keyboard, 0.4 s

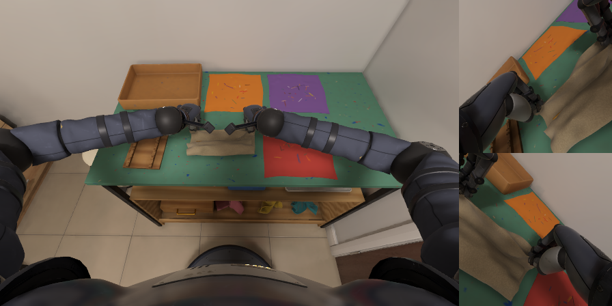R 69 562 455, 0 99 15, -20 -15 97, 0, tips 15 38 123, 21 48 125, 4 46 125, -13 47 122, -28 49 110. L -119 561 461, 0 99 15, -21 15 -97, 0, tips 12 -40 122, 21 -45 124, 2 -47 125, -13 -47 121, -27 -49 110. Base. Head 0 58. Camera 1404, 0 85 53, 100 0 0

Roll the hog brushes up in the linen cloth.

R> d1 r5 s11 i3 L> a1 r4 s13 i3
